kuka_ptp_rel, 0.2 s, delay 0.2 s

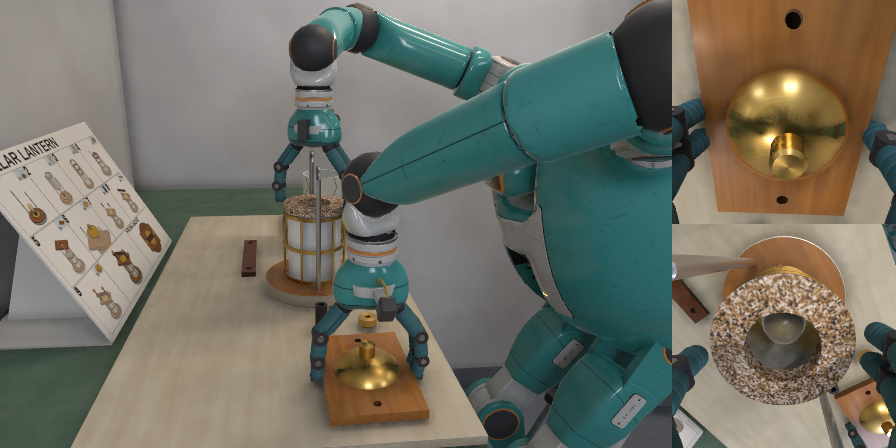R joints 130 42 -92 91 -69 80 103, 486 -3 173, -1 -1 -100, -87 49 0, 110, tips 0 -64 146, 12 64 147, -12 64 147. L joints 113 82 -105 118 -88 63 58, 440 278 30, 0 0 -100, 100 1 0, 106, tips 0 64 146, 12 -60 147, -12 -60 147. Torso joints 409. Base. Camera 549 830 403, -11 -94 -31, -99 11 1

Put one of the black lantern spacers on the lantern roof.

R: PTP_REL {A1 -0.36, A2 3.88, A3 0.96, A4 1.64, A5 -0.17, A6 1.58, A7 -6.74}
R: GRIP(83.3)
R: SET_thumb({thumb_x 0.0, thumb_y 2.6, thumb_z -0.1})
R: SET_index({index_x 0.0, index_y -7.2, index_z -0.2})
R: SET_middle({middle_x 0.0, middle_y -7.8, middle_z -0.2})
L: PTP_REL {A1 4.02, A2 0.46, A3 3.36, A4 0.17, A5 4.71, A6 5.49, A7 0.09}
L: GRIP(91.6)
